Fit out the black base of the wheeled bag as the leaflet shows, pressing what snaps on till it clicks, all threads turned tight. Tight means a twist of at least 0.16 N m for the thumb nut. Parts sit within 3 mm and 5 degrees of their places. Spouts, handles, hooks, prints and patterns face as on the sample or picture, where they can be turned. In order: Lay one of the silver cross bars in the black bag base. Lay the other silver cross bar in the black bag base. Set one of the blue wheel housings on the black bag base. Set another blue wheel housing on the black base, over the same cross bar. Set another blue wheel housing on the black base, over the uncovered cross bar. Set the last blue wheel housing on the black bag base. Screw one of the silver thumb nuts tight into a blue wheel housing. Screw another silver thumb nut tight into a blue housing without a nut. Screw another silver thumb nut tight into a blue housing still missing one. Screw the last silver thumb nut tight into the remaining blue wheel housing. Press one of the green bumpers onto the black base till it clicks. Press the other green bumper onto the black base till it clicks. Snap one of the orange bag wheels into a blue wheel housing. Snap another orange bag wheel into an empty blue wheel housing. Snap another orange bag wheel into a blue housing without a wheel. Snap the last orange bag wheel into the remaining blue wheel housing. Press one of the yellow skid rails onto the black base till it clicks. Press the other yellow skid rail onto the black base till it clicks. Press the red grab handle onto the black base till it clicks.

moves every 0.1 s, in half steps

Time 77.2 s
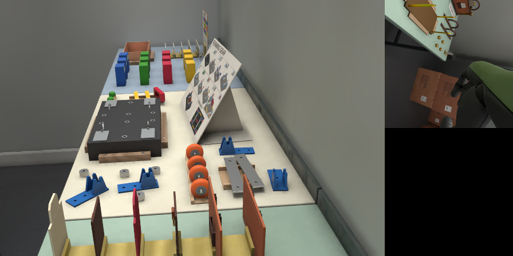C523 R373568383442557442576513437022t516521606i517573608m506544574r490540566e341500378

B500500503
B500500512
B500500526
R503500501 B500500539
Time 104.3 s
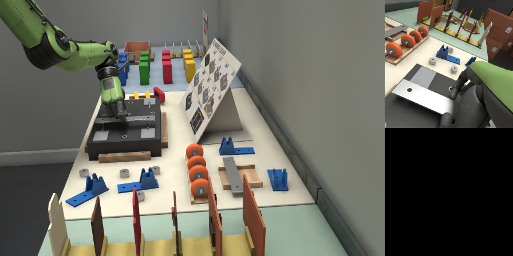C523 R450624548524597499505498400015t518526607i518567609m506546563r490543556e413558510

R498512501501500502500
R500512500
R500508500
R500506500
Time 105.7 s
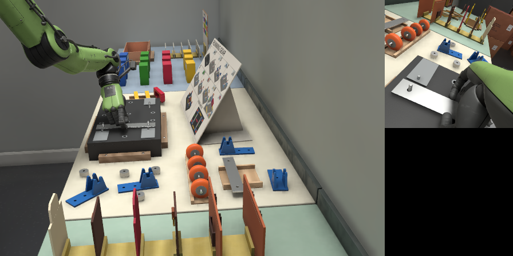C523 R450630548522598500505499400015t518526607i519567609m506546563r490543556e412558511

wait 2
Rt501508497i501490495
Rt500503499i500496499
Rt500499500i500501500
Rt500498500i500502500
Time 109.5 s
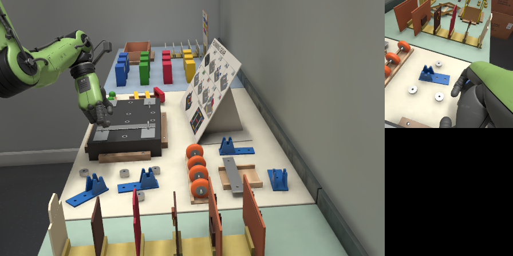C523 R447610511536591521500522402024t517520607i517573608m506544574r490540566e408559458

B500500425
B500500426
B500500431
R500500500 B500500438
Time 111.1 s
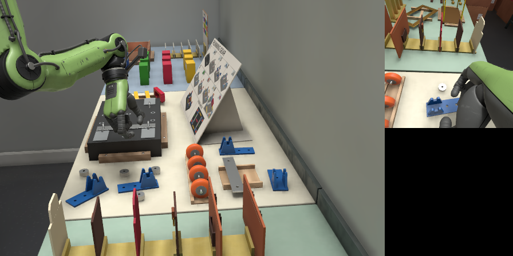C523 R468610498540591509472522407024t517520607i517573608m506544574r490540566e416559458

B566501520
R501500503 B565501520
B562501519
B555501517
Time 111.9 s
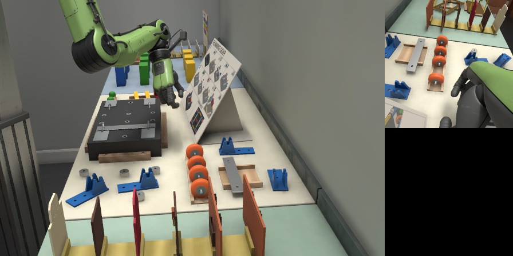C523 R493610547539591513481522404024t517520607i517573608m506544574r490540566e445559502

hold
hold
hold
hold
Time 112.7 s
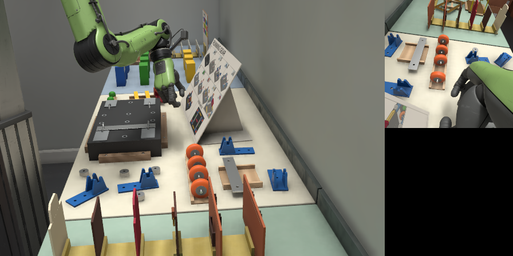C523 R493610548539591513481522404024t517520607i517573608m506544574r490540566e445559503

R507508493500494500500
R520520484498484499500
R537536469498470499500
R551548455497458498500
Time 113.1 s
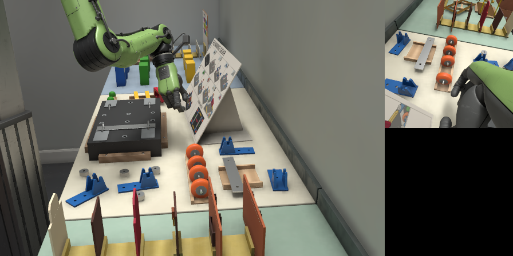C523 R497614545538591517493521403024t517520607i517573608m506544574r490540566e446557499

R558554440494450498500
R560552434494444498500
R559546429491438499500
R557538425488436500500
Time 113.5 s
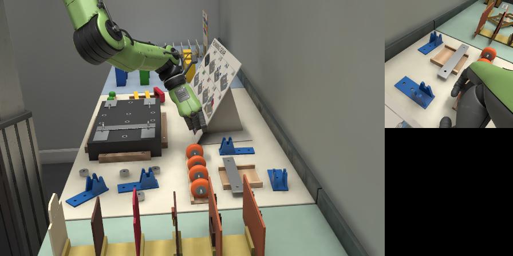C523 R509626531530592526532516407024t517520607i517573608m506544574r490540566e451549486

R552530424487436501500
R547522425487436501500
R541514427487436501500
R537506426486436503500
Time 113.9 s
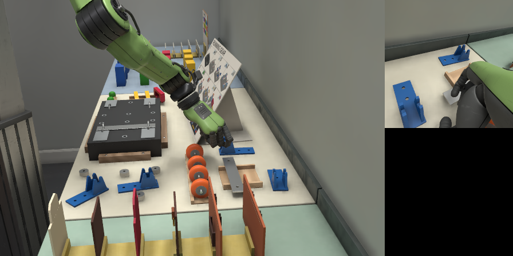C523 R518631517517595528567510427024t517520607i517573608m506544574r490540566e456537476

R532498430486436503500
R528492432486436503500
R524486434485436505500
R522484438485438505500
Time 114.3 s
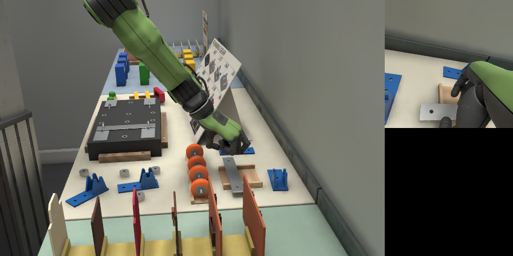C523 R524630500500598521595506470024t517520607i517573608m506544574r490540566e463525470

R517484444488440504500
R513490451492446502500
R505506470496466499500
R499520490499488497500
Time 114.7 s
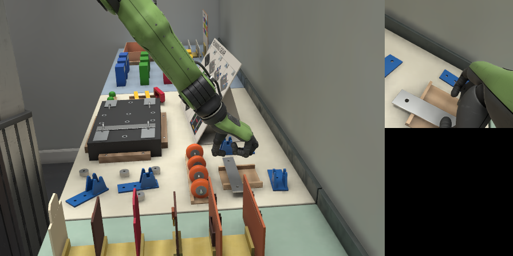C523 R527629489493599512600506507024t517520607i517573608m506544574r490540566e466520469

R499518502
hold
hold
hold
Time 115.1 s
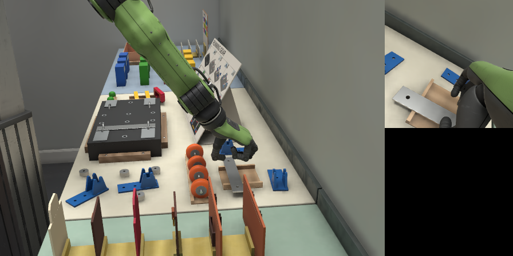C523 R527631490494599513600505507024t517520607i517573608m506544574r490540566e464523470

R500510500501502498500
R499520502502502497500
R501530503501500496500
R502536501501500496500
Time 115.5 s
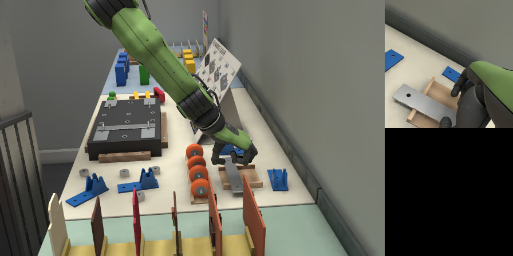C523 R527635490496599513600503507024t517520607i517573608m506544574r490540566e462528472

R502536501501500496500
R499530502501500496500
R499522502
R499516502
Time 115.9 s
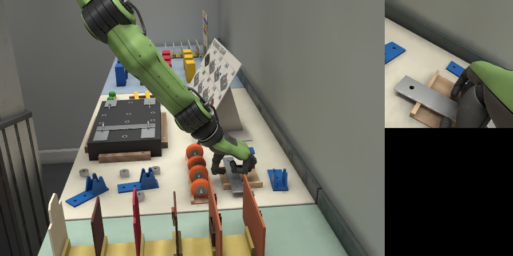C523 R527641490499599514600500507024t517520607i517573608m506544574r490540566e459536477

R500508500
hold
hold
Rt500505500i500496500
Rt500506500i500495500
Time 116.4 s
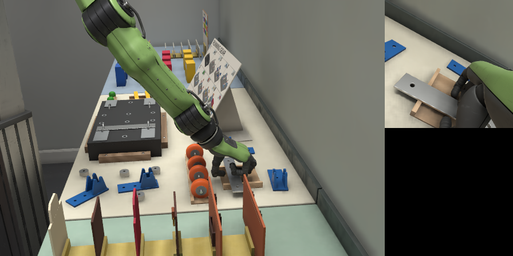C523 R527642490499599514600500507022t517521607i517572608m506544574r490540566e459538478

Ri500495500
Ri500495500
Rt500497499i500499499
Rt500501498i501496498m500500499r500500499
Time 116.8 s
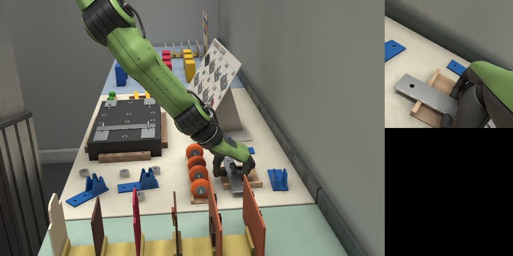C523 R527642490499599514600500507017t517524607i517568608m506544574r490540566e459537478

Rt500507497i501493496m500500497r500500497
R499500502t501510497i502490496
Rm500500497r500500497
Rt501510497i502490497m500500497r500500497
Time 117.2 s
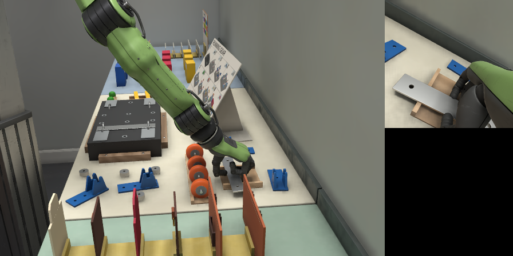C523 R527642490499599514600500507014t517525606i518566606m506544571r490540563e459537478

Rm500500497
Rm500500497r500500497
Ri501489496m500500497
R503500499m500500497r500501497
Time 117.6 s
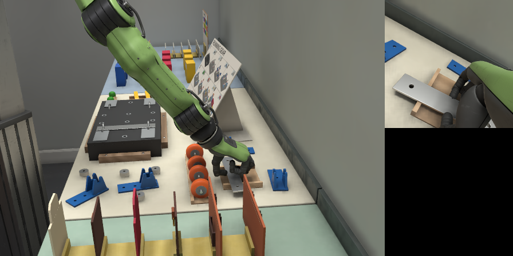C523 R527642490499599514600500507014t517526606i518566607m506544567r490541559e459537478

R507488493500502500500
R513470487497502501500m500500497r500501498
R521440483495502504500
R520420487496504507500
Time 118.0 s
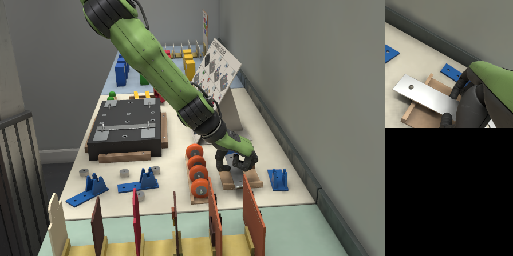C523 R529636488498599512600501505013t517526607i518565607m506544563r490542557e462530474

R498426518500516512500t501510495m500501499r500501499
R470446552504528512500
R451470575508542505500
R441484583512554500500
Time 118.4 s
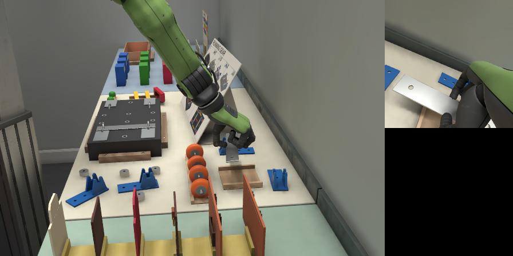C523 R525624496495599515599508486014t517526608i518565607m506545562r490543556e469514468

R437484581515560495500
R438478579516562494500
R439470575517562492500
R438462572517562492500
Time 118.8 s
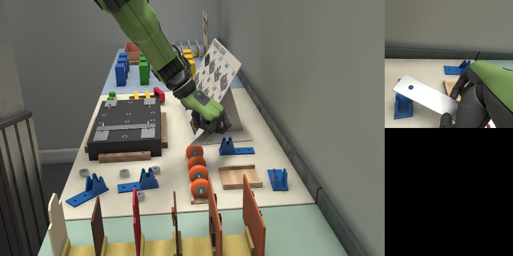C523 R513619514509596526583508445014t517526608i518565607m506545562r490543556e464520468

R437452566517562492500
R435444563517562492500
R434434553514560493500
R433428544514560493500
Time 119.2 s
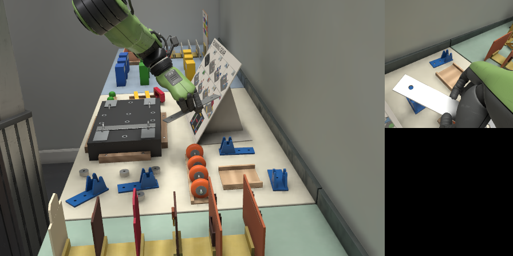C523 R500607527528591530551512415014t517526608i518565607m506545562r490543556e456531470

R432424534513558494500
R436426525511552495500t500511494i501491497
R451442513507538497500
R471464505504524498500
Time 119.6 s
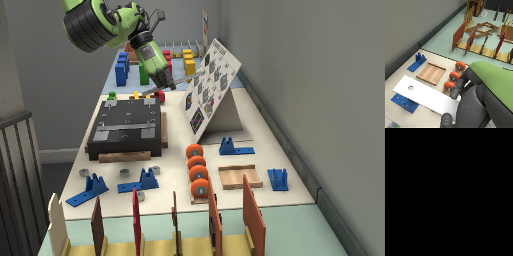C523 R487591533542588524518519403014t517526608i518565607m506545562r490543556e449540475

R487484501
R496496499
R500500500500500500500
hold
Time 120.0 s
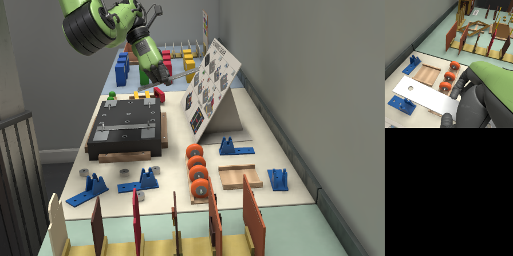C523 R486589533543587523513520403014t517526608i518565607m506545562r490543556e449542476

B499500499
B492500493
B479500482
R496500495 B464501470
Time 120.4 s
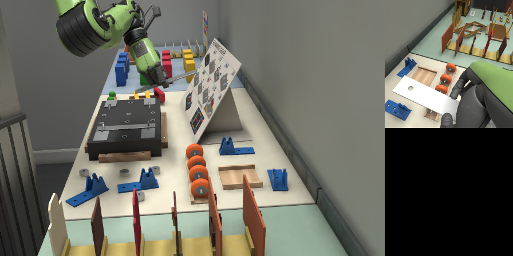C523 R484590526544587521510519402014t517526608i518565607m506545562r490543556e445542471

R493498489 B452502460
B444502454
B441503452
B442503453
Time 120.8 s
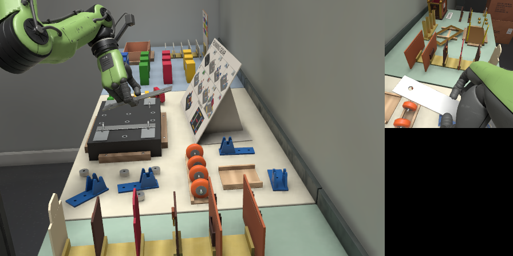C523 R466589489546587516496520402014t517526608i518565607m506545562r490543556e423541444

R500500504 B448502458
B459501468
Rt501511493i501492498 B473501478
B488500490
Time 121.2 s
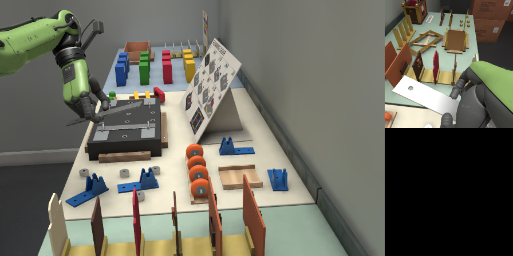C523 R452589468548587512488520403014t517526607i517566608m506545562r490543556e403541424

R508502509 B498500504
B502500517
B501500530
R498498499 B500500542
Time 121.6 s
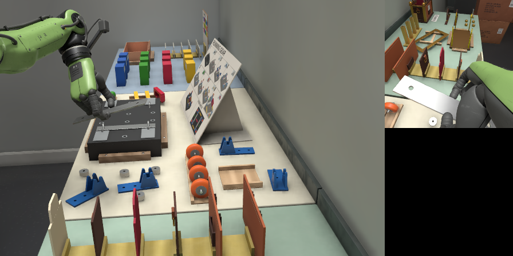C523 R456590476547587514494519402014t517527607i517566608m506545562r490543556e406541427

R496498499 B499500552
B500500561
B500500568
R502500505 B500500574
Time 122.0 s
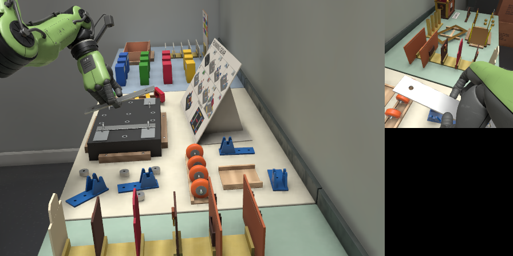C523 R458589493544587522509520402014t517527607i517566608m506545562r490543556e418542438

B500500578
B500500578
B500500577
B500500574
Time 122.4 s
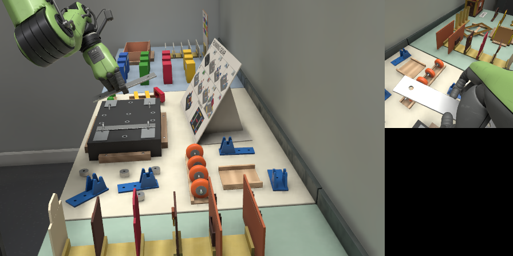C523 R457589522537587532534520408014t517527607i517566608m506545562r490543556e431542456

B500500568
B500500561
B500500552
B500500542
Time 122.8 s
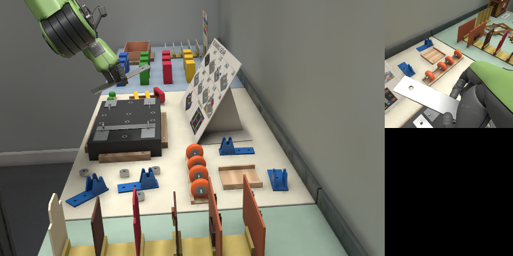C523 R451589541531587538549519415014t517527607i517566608m506545562r490543556e438542472

Rt502510494i502489496 B500500530
R501500497 B500500517
hold
hold
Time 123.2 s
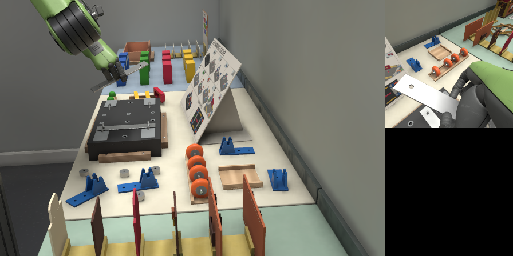C523 R450590545529587539553519418014t518527607i518566608m506545562r490543556e440542478

hold
hold
hold
R506510510500504500500
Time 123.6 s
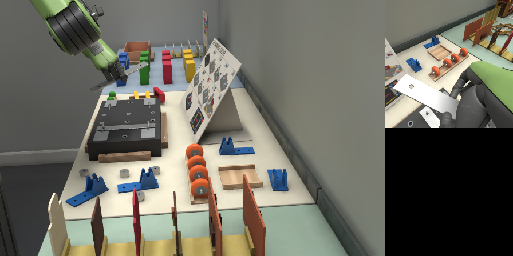C523 R450590545529587539553519417014t518527607i518566608m506545562r490543556e440542478

R515522521500510500500
R524542539498520501500
R530558557497528502500
R528566572497530507500
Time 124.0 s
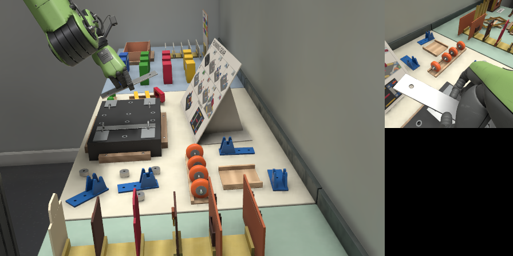C523 R456600554534588533539519410014t518527607i518566608m506545562r490543556e435550488

R520566582496530509500
R504560587497530514500
R492554590496526517500
R478546594495522519500
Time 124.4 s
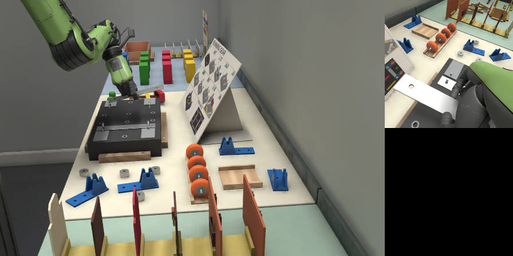C523 R456613572530593523517518403014t518527607i518566608m506545562r490543556e427560512

R468538593495518519500
R458532589495514519500
R459528579495510519500
R470528551498506513500
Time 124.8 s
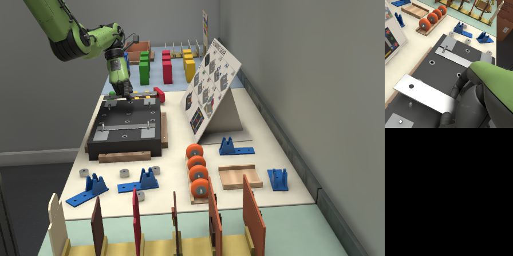C523 R448620590519597517505516401014t518527607i518566608m506545562r490543556e419560537

R487530520
R497520502501500502500
R499506498t500510495
hold
